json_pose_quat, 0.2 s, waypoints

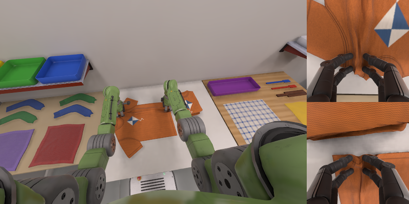R 565 -183 836, 1 0 -100, -100 0 -1, 21, tips 19 -19 146, 18 18 146, -18 19 146, -18 -19 146. L 566 176 835, 1 -1 -100, -100 0 -1, 22, tips 18 19 146, 18 -19 146, -18 -19 146, -18 19 146. Base. Head -8 55. Camera 102 -10 1605, 57 -8 -82, -14 -99 0
{"right": {"position": [0.565, -0.183, 0.836], "rotation": [0.004, -0.706, 0.709, -0.001], "gripper": 0.021, "thumb": [0.019, -0.019, 0.146], "index": [0.018, 0.018, 0.146], "middle": [-0.018, 0.019, 0.146], "ring": [-0.018, -0.019, 0.146]}, "left": {"position": [0.566, 0.176, 0.835], "rotation": [0.000, -0.706, 0.708, -0.005], "gripper": 0.022, "thumb": [0.018, 0.019, 0.146], "index": [0.018, -0.019, 0.146], "middle": [-0.018, -0.019, 0.146], "ring": [-0.018, 0.019, 0.146]}, "base": [0.000, 0.000, 0.000], "head": [-0.141, 0.960]}

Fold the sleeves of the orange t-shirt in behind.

{"right": {"position": [0.563, -0.183, 0.830], "rotation": [0.000, -0.703, 0.711, -0.001], "gripper": 0.000, "thumb": [0.019, 0.004, 0.137], "index": [0.018, -0.013, 0.131], "middle": [-0.018, -0.013, 0.131], "ring": [-0.018, 0.013, 0.131]}, "left": {"position": [0.564, 0.176, 0.831], "rotation": [0.000, -0.710, 0.704, 0.002], "gripper": 0.000, "thumb": [0.018, -0.006, 0.134], "index": [0.018, 0.017, 0.128], "middle": [-0.018, 0.017, 0.128], "ring": [-0.018, -0.016, 0.128]}}
